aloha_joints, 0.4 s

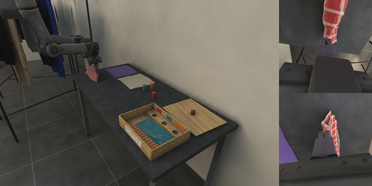R joints 7 -2 -21 79 -12 -87 -58, 441 -81 856, 0 0 -100, -100 -2 0, 3. L joints 7 -1 -17 80 -23 -87 -48, 440 97 857, 0 0 -100, -100 -2 0, 2. Torso joints 607. Base. Camera 16 -1452 1402, 47 74 -48, 85 -53 1
[0.127, -0.017, -0.304, 1.389, -0.403, -1.512, -0.841, 0.02, 0.129, -0.036, -0.364, 1.379, -0.205, -1.511, -1.020, 0.03, 0.607, 0.000, 0.000, 0.000]

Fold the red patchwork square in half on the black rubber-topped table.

[0.132, -0.014, -0.305, 1.378, -0.416, -1.502, -0.827, 0.03, 0.130, -0.035, -0.366, 1.371, -0.201, -1.504, -1.023, 0.05, 0.611, 0.000, 0.000, 0.000]
